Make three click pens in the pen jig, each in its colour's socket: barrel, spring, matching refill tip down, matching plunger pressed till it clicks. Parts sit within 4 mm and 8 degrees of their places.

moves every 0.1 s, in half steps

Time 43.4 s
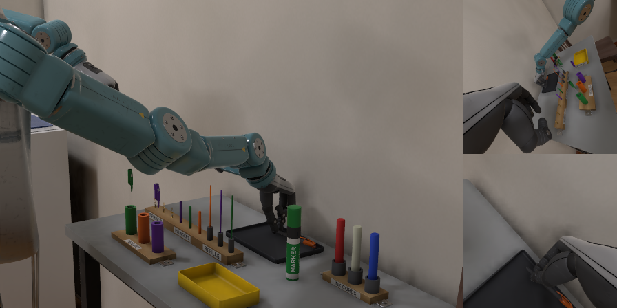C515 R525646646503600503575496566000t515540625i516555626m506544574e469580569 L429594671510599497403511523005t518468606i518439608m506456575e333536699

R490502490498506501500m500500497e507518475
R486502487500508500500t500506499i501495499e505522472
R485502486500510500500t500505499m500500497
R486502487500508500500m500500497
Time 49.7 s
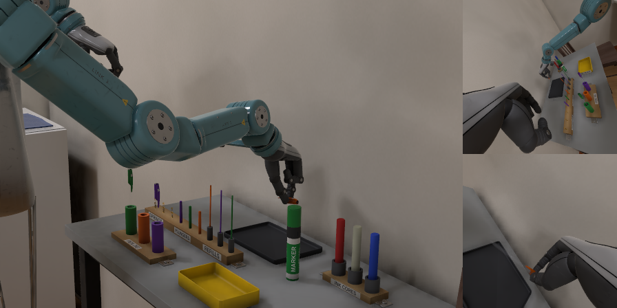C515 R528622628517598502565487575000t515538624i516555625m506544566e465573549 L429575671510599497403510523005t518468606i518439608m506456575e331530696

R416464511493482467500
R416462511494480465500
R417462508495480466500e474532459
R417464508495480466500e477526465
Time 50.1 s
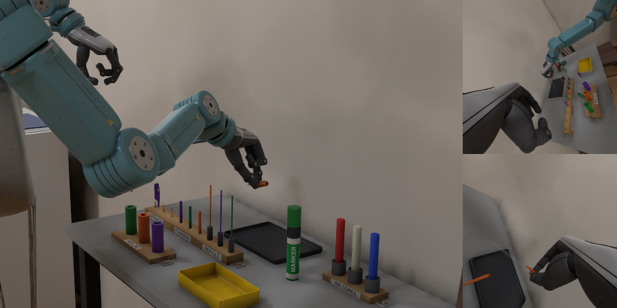C515 R511614629541591502550476584000t515538624i516555625m506544566e458582540 L429575671510599497403510523005t518468606i518439608m506456575e331531696

R419466507495480466500
R420470504494480465500
R421470503494480465500
R423472502495480466500
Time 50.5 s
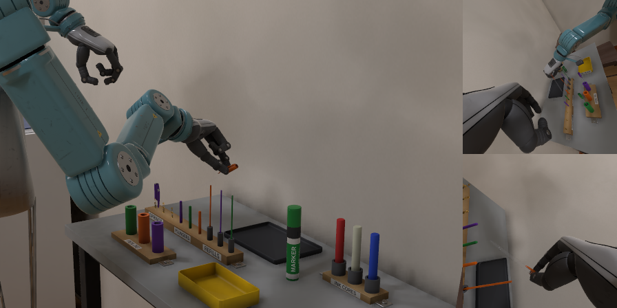C515 R495607630562578506530469590000t515538624i516555625m506544566e453587534 L429575671510599497403510523005t518468606i518439608m506456575e331531696

R425474501495480466500
R428476499494480465500
R429476497494478465500
R431480496495478466500
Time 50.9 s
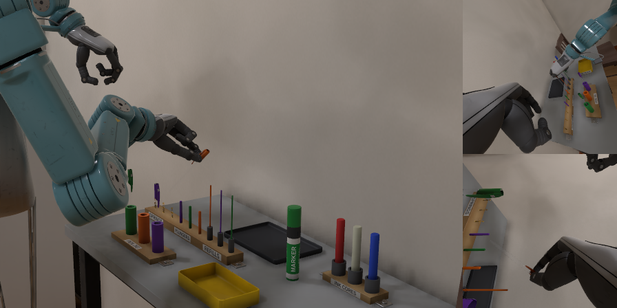C515 R481601630578561514508468595000t515538624i516555625m506544566e448589530 L429575671510599497403510523005t518468606i518439608m506456575e331531696

R435484495495480466500e492506477
R437488495495480466500e495504480
R440492493494480465500
R444496491494480465500
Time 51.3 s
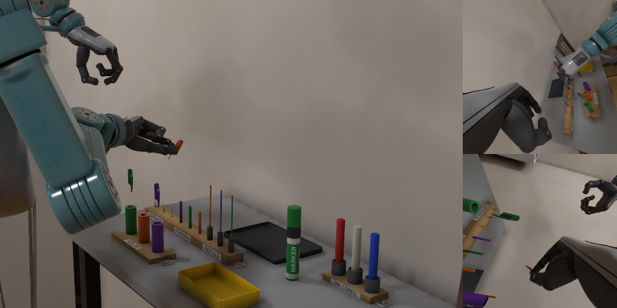C515 R468598629588541524487473595000t515538624i516555625m506544566e446591525 L429575671510599497403510523005t518468606i518439608m506456575e331531696

R448500490494482465500
R450504489494482465500
R455508489494482465500
R458512487494482465500
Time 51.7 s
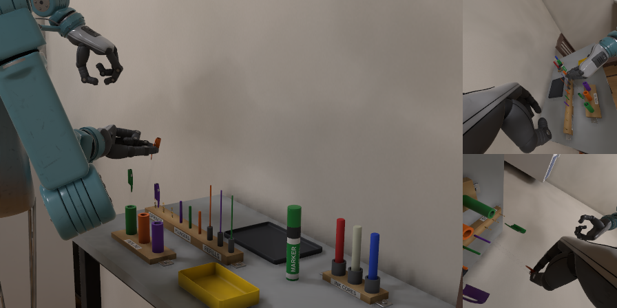C515 R459598627592519534469483593000t515538624i516555625m506544566e445591520 L429575671510599497403510523005t518468606i518439608m506456575e331531696

R463516487495482466500
R468518488495484471500
R476516491496488477500
R485512495498492485500
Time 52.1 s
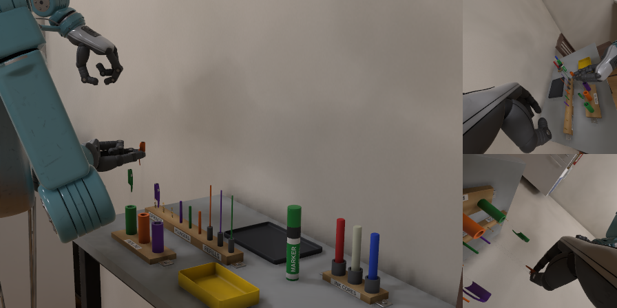C515 R452601625590502543457493590000t515538624i516555625m506544566e445591516 L429575671510599497403510523005t518468606i518439608m506456575e331531696

hold
R500500500499500498500
R500500500
R500500500500500500500
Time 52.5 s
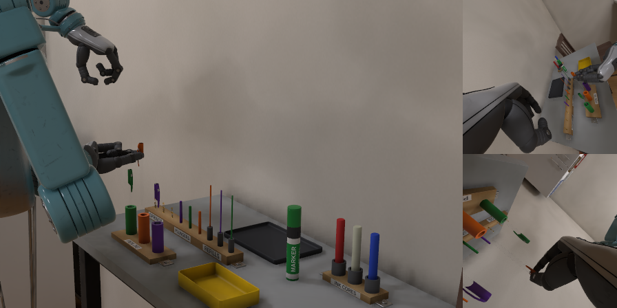C515 R452601625590501544456494590000t515538624i516555625m506544566e446590516 L429575671510599497403510523005t518468606i518439608m506456575e331531696

hold
hold
R502512499
R502526499503500501500e502498503
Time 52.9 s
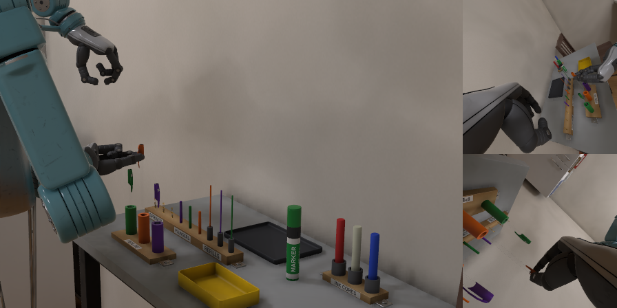C515 R452602625590501544456494590000t515538624i516555625m506544566e446590515 L429575671510599497403510523005t518468606i518439608m506456575e331531696

R500532500
R500530500
R500530500
R500530500
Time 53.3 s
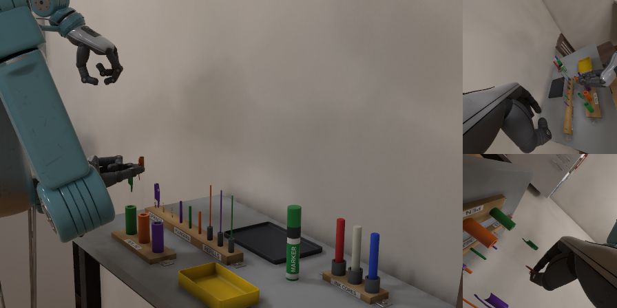C515 R452609625590500544456492589000t515538624i516555625m506544566e445591516 L429575671510599497403510523005t518468606i518439608m506456575e331531696

R500532500
R500534500
R500534500
R500532500
